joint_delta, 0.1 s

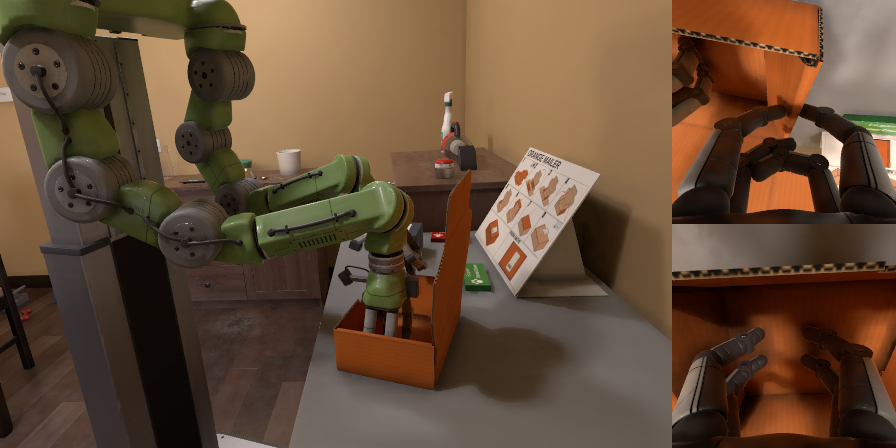R joints -21 2 45 53 137 123 73, 507 -28 818, 1 0 -100, 8 100 0, 40, tips 18 -29 147, 18 28 147, -18 28 146, -18 -29 147. L joints -7 -30 50 90 28 -88 -55, 528 136 885, 58 -11 -81, -1 99 -14, 10, tips 20 21 142, 18 -5 142, -18 7 131, -18 -20 98. Torso joints 724. Base. Camera 685 -691 1255, -36 89 -29, 93 35 -7

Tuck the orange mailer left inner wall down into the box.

R502501485498511481509504t500501500i500505503m500500500r500493502 L496501501499494502509490t500492497i500509495m500505498r500498500 B500500500
